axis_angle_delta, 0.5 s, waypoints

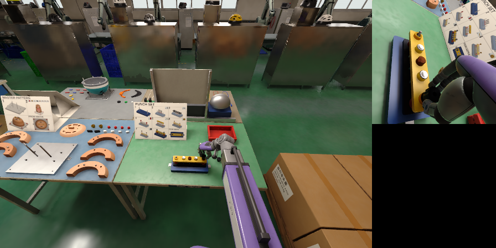R 625 172 118, 0 -2 -100, 45 89 -1, 22, tips 15 30 121, 21 67 122, 3 67 122, -13 63 120, -28 65 108. Base. Camera 39 186 894, 74 13 -66, 17 -98 0

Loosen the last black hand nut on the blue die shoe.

position: 0.3 -0.1 0.1; rotation: 0.01 0.01 1.00 68.0; gripper: 0.7; thumb: 0.1 1.6 -0.5; index: 0.0 -0.9 -0.2; middle: 0.1 -0.5 -0.1; ring: 0.0 0.1 0.0; little: 0.0 0.0 0.0
base: 0.0 0.0 0.0
